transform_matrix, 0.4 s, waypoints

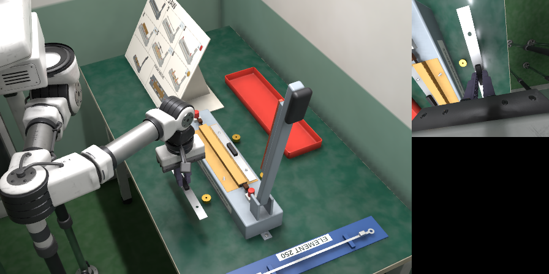R 502 -185 105, 1 1 -100, -99 -16 -1, 11. Base. Camera 359 -1028 1055, 17 71 -69, 96 -27 -3
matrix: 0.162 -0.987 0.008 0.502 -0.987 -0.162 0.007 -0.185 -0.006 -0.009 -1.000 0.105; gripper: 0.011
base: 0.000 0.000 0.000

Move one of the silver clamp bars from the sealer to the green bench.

matrix: 0.162 -0.987 0.004 0.488 -0.987 -0.162 0.003 -0.198 -0.003 -0.005 -1.000 0.029; gripper: 0.007
